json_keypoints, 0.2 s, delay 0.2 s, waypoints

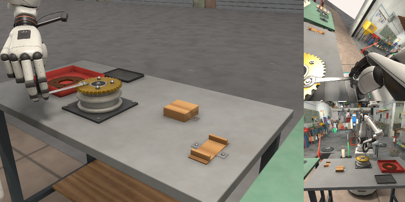R 383 49 97, -3 -10 -99, -56 -82 10, 7, tips 19 57 175, 35 81 179, 9 89 180, -15 61 80, -31 60 72. Base. Camera 18 -751 409, 66 64 -39, 69 -73 -1
{"arm": {"points": [386.6, 61.1, 216.0, 390.9, 59.8, 95.3, 375.4, 37.4, 98.1], "thumb": [19.2, 56.6, 174.7], "index": [35.0, 81.5, 179.0], "middle": [8.9, 89.0, 180.1], "ring": [-14.5, 60.8, 79.6], "little": [-31.3, 59.7, 71.9]}, "base": [0.0, 0.0, 0.000]}

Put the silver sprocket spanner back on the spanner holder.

{"arm": {"points": [384.1, 52.7, 216.1, 386.5, 49.5, 95.7, 376.7, 32.2, 97.7], "thumb": [23.7, 78.5, 165.9], "index": [30.5, 64.5, 172.7], "middle": [8.2, 68.6, 171.4], "ring": [-14.8, 60.6, 79.8], "little": [-30.3, 58.8, 73.3]}, "base": [0.1, 0.2, 0.001]}
